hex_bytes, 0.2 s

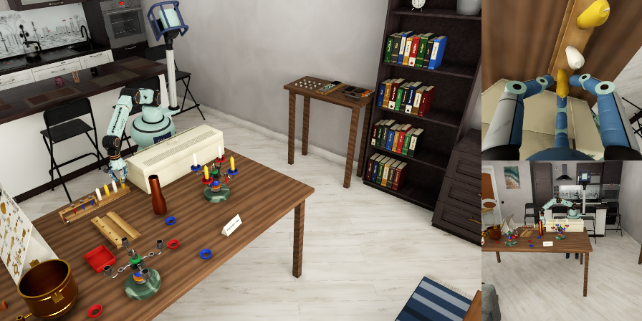R -773 1141 1727, -1 100 0, -57 0 82, 30, tips 0 -23 147, 20 11 147, -20 11 147. Base. Camera 1230, -3 52 85, 100 6 0

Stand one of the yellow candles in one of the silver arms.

800800800800800800D4B80084F7FF7C97E47FF8397E57FC800800800
